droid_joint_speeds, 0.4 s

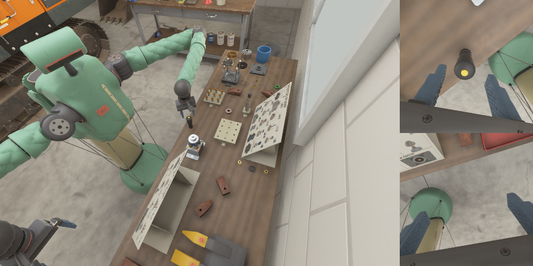R joints 28 102 -8 119 -70 102 -152, 506 -579 360, 0 0 -100, 0 -100 0, 110. L joints 94 57 -92 135 91 -89 27, 544 191 147, 1 0 -100, -78 -62 -1, 56. Torso joints 653. Base. Camera 968 -386 984, -30 48 -83, 90 42 -8

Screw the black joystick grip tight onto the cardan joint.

[0.00, 0.00, -0.01, 0.00, 0.00, 0.00, 0.00, 0.00, -0.03, 0.03, -0.02, 0.02, -0.03, 0.01, 0.06, 0.49, 0.000, 0.000, 0.000, 0.000]
